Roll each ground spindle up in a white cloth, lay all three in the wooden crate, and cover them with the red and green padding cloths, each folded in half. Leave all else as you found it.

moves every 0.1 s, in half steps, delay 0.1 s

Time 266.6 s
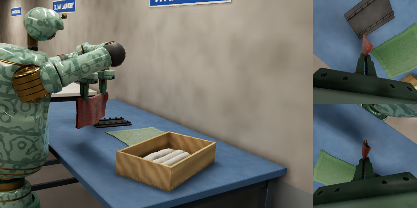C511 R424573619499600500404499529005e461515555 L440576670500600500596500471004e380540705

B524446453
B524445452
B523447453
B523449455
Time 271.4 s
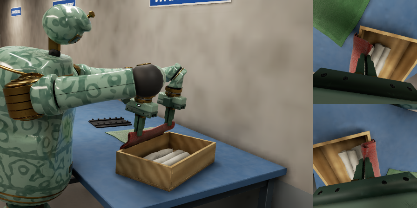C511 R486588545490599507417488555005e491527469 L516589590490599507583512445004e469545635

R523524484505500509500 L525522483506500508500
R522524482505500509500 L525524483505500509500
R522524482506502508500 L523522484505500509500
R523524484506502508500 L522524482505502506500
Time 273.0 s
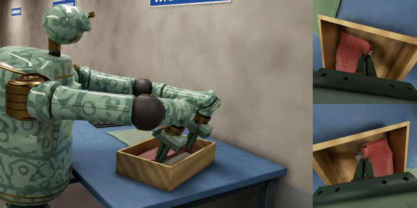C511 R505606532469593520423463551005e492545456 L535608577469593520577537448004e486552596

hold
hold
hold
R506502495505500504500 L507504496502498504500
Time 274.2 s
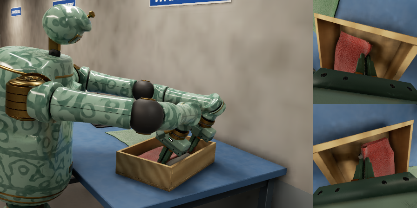C511 R507607531467591523424459551005e492547455 L537609576466591522576541450004e487552586

hold
R499498498
hold
hold
hold
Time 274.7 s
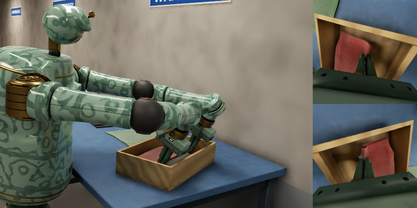C511 R507607531467591523424459551005e492546455 L537609576466591522576541450004e487552586

hold
R497500499501500502517 L498500501500500500518
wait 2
L499498498
R502498499499500498500 L501498497499500498500
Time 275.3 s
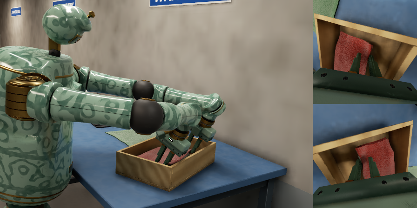C511 R507607531466591523424459551022e492547455 L537609576466591522576541450022e487552586

R504498498495498496500 L504496495498500496500
R507496496495498494500 L508496494495500494500
R510496493494500492500 L511496490493502490500
R511494490493500490500 L512494492493500490500
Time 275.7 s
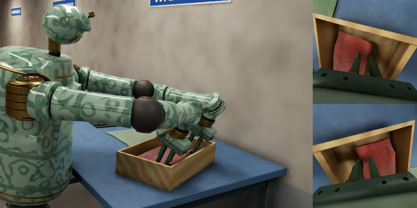C511 R508607530469593521423463551022e492545455 L538609575469593520578537449022e487552588

R512492492492500488500 L512492492493500490500
R510486493492500488500 L509486491492500488500
R504478495492500488500 L504476495494500488500
R504470498492500488500 L502468499492500488500
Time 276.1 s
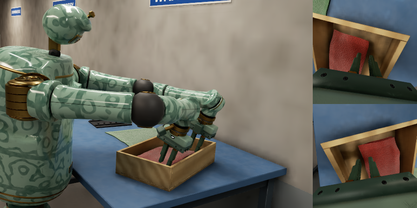C511 R511605528476596515420472553022e492541455 L540607573477596515580528447022e486551594

R502464499493498490500 L502464499492500488500
R498464501493498490500 L498464501493500490500
R495464503493500490500 L495464503493500490500
R491466505493500490500 L489466505493500490500
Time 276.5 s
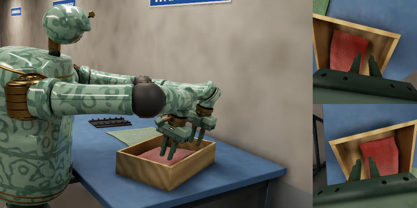C511 R511598528484598510418481554022e492534457 L541600573484598511582519446022e485549603

R486466507495500491500 L486466507494500492500
R483468511495500491500 L483468511494500492500
R483468511494500492500 L483468511494500492500
R483468511494500492500 L481468512494500492500
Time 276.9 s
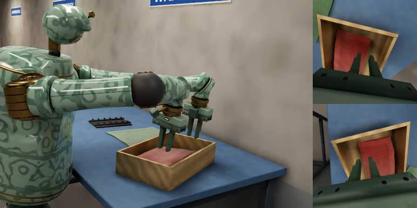C511 R508591530490599506417488555022e491528458 L538593575491599506583510445022e482547612

R483468511494500492500 L481468512495500494500
R483470511494500492500 L483470511495500494500
R485472510495500494500 L485472510495500494500
R488476508496500493500 L488478506497500495500
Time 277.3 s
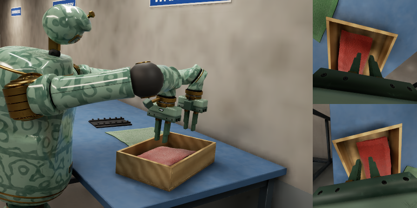C511 R505585532496600502417496555022e490523461 L535587577497600502583503445022e479544620

R491482505497500495500 L491482505497500495500
R493488504 L493488504
hold
R498498501
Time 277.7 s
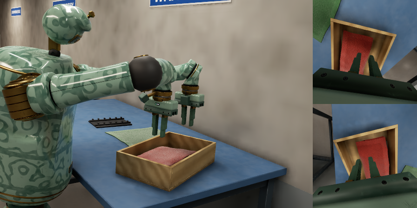C511 R503582534499600500417499555022e489520463 L533584578500600500583500445022e478544622

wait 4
L499498498
hold
L499498498
hold
hold
hold
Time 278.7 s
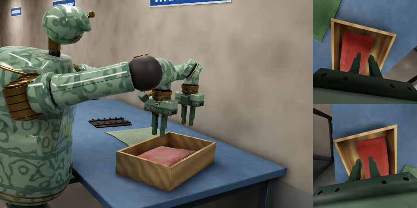C511 R503582534499600500417499555022e489520462 L533584578500600500583500445022e478543622

B500501507
B499505520
B498509534
B497512546
B496514558
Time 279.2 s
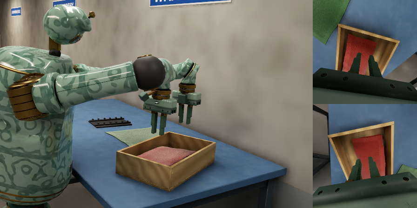C511 R502582544499600500413499549022e494520475 L528584590500600500587500450022e468543633

B496516567
B495518573
B495519577
B495519577
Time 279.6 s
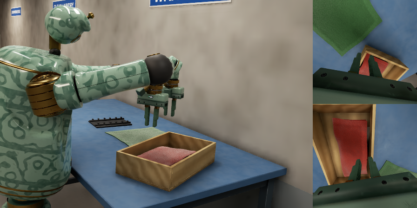C511 R493582572499600500405499531022e499520504 L510584623500600500595500469022e441543654

B495518575
B495517569
B496516562
B497513551
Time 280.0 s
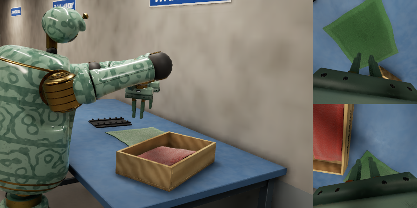C511 R478582600499600500401499511022e498520534 L484584653500600500599500489022e412543668

B498509538
B498506524
hold
hold
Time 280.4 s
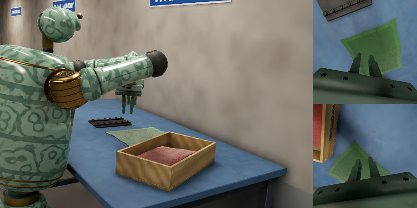C511 R469582612499600499400499501022e496520545 L470584665500600500600500499022e399543672

hold
hold
hold
hold
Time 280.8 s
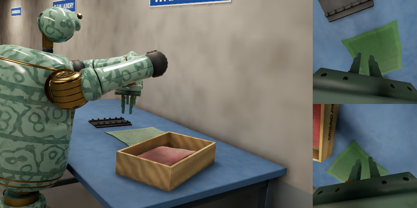C511 R469582612499600500400499501022e496520545 L470584665500600500600500499022e399543672

hold
R516506505500494500522 L503508501500494500522
R533516512500486500500 L505518504500486500500
R553526520500478500500 L506530508500480500500
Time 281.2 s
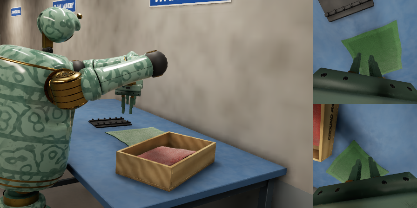C511 R471583613499600499400499498039e496521545 L470585665500600500600500502036e400544672

R565530525502472499500 L509536509500476500500
R570532527502470499500 L510538511500472500500
R570532527502472499500 L510538511500472500500
R572534526502470499500 L510540511500472500500
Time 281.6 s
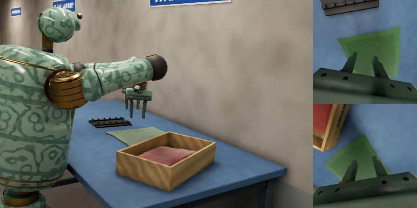C511 R485589618499600500402499478044e496526548 L472592668499600500598501520044e401548671

R569536525502470499500 L510538511499472498500
R562540525502472499500 L509540509501474497500
R554546522501472497500 L508542507502474499500
R541558515501478497500 L507550505500476500500
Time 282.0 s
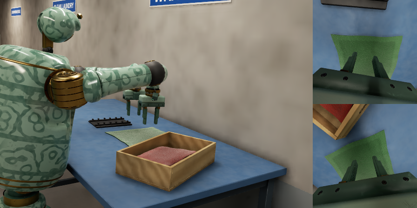C511 R498597624499600500409499459044e493533553 L474601670500600500592500539044e402552670

R529568508502486499500 L507558505500480500500
R517570503502490499500 L505562504500486500500
R510566502502492499500 L503560501499490498500
R504552500500494500500 L500548500499492498500
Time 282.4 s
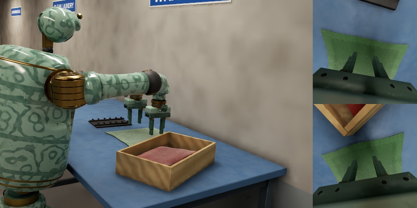C511 R504611626499600500414500449044e492542556 L476613671499600500586501551044e403559668

R502540499500496500500 L500534500502494499500
R500520500 L500516500
hold
hold
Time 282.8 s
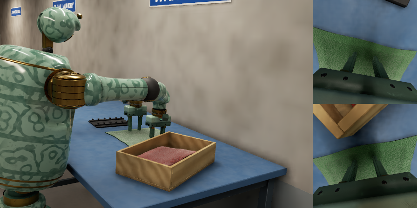C511 R505618626499600500415499447044e491546557 L476620671500600500585500553044e403561667

hold
hold
hold
R498498501 L498498501
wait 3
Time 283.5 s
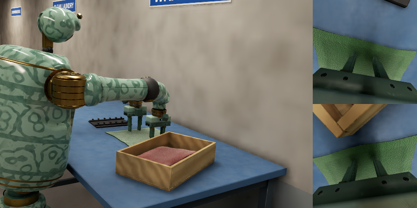C511 R505618626499600500415500447044e491546557 L476620671500600501585500553044e403561667

hold
R499500498 L499502498
R499504498 L499504498
R499506498 L499506498
R498504501 L500506500
R498504501 L500506500
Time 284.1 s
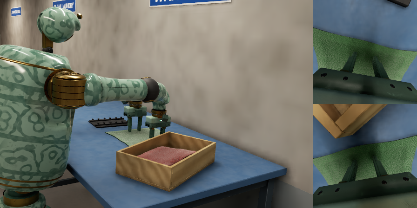C511 R505619626499600500415500447044e491546557 L476621671500600500585500553044e403562667

R499506498 L500504500
R499506498 L499506498
R499506498
hold
hold
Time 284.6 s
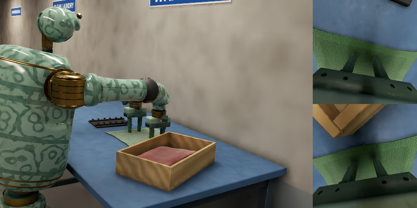C511 R505619626500600501415500447044e490547557 L476621671500600501584500554044e403562667

R499506498500500500497 L500506500500500500497
hold
R499506498500500500497 L497506499500500500497
hold
R499504498498500501497 L500506500500500500497
